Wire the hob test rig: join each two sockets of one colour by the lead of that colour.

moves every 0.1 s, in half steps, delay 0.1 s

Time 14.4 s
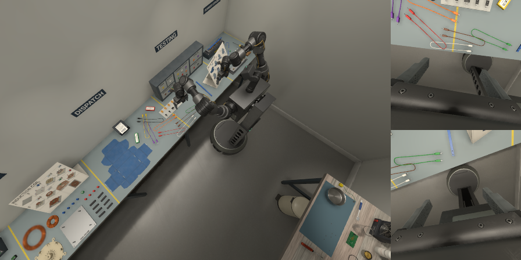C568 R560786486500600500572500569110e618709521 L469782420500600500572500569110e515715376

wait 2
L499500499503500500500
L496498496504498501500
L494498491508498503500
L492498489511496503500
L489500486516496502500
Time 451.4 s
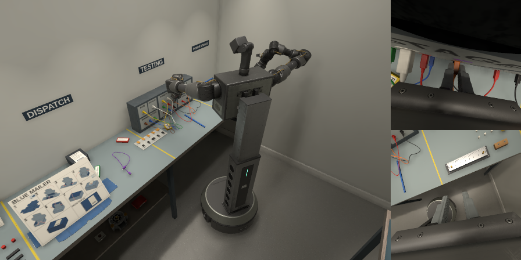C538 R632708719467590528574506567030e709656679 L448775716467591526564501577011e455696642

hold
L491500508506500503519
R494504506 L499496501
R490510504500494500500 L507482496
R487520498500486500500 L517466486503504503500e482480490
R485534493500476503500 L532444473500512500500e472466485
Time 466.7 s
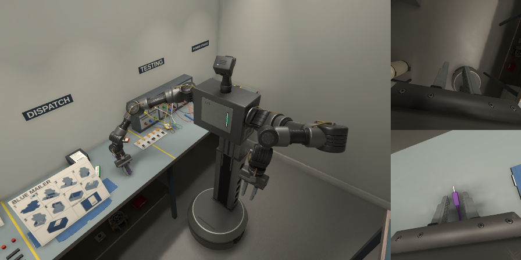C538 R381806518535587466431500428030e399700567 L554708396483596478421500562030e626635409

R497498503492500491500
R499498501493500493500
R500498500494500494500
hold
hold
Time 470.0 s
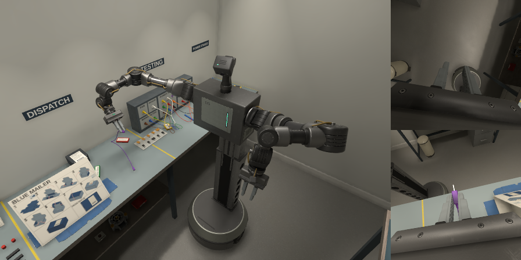C538 R385714525552569450434496425011e400656599 L554708396483596478421500562030e626635409

R552386503486498483500e519478540
R559390501486496483500e519480537
R564390500489496483500e517486536
R566392500492496486500e515492530
R565394502495496486500e515488527
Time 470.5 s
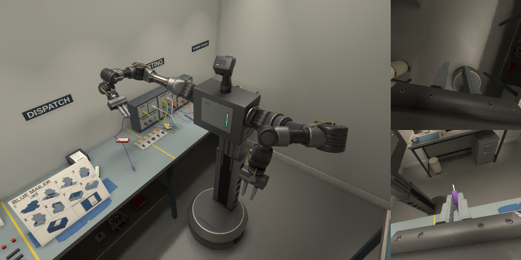C538 R400686526561556444434497425011e404652609 L554708396483596478421500562030e626635409

R565396502499498487500e515482522
R565396499503502492500e515480519
R565400499509506495500e514478514
R568404496513510499500
R572414486520514506500
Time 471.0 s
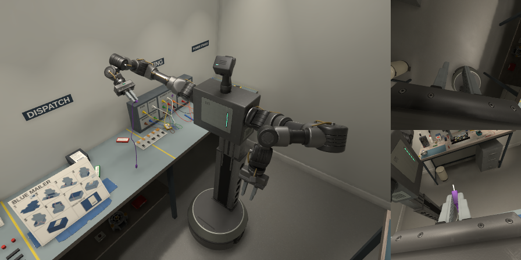C538 R414663526564553445434502425011e408648614 L554708396483596478421500562030e626635409

R580426474525518512500
R583440462528520515500
R589450454529522516500
R590462450528524518500
R590470450525526518500
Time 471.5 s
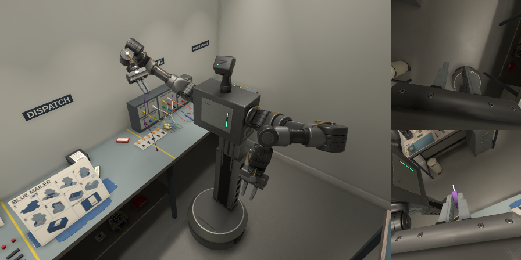C538 R436644518548572449421510439011e410634609 L554708396483596478421500562030e626635409

R589476454521526519500
R583482460517526517500
R567488469512522513500
R549492476508516509500
R524496488504508504500e519472482
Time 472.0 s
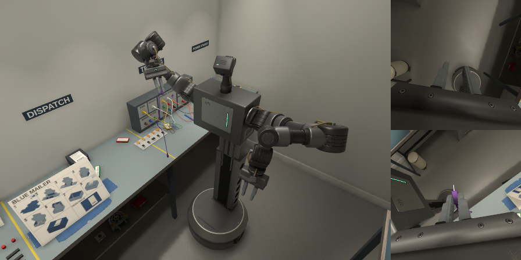C538 R456639508526585454409505459011e417615594 L554708396483596478421500562030e626635409

Re510488496
hold
hold
hold
hold
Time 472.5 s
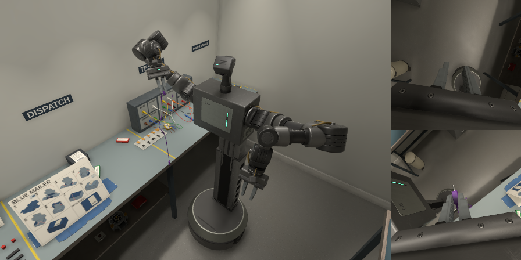C538 R457639507524586454408505461011e420611592 L553708396483596478421500562030e626635409

hold
B500500498
B500500494
B500500486
B500500478
